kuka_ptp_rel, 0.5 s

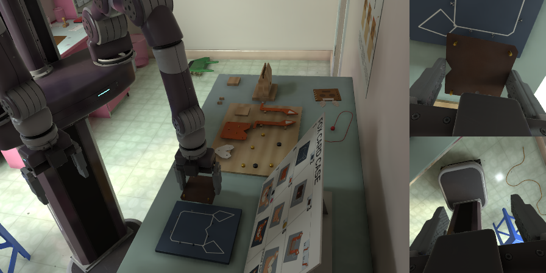R joints -5 6 33 130 -1 10 6, 288 -169 221, 0 0 -100, 0 -100 0, 94. L joints -12 52 25 91 -3 12 -50, 432 114 65, 0 1 -100, -91 -42 -1, 91. Torso joints 804. Base. Camera 962 -363 746, -58 57 -59, 75 65 -11

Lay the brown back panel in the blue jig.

R: PTP_REL {A1 -0.03, A2 -0.03, A3 0.01, A4 0.04, A5 -0.05, A6 -0.03, A7 0.09}
L: PTP_REL {A1 -9.11, A2 10.06, A3 -5.53, A4 -13.74, A5 0.43, A6 9.15, A7 8.99}
L: GRIP(83.0)
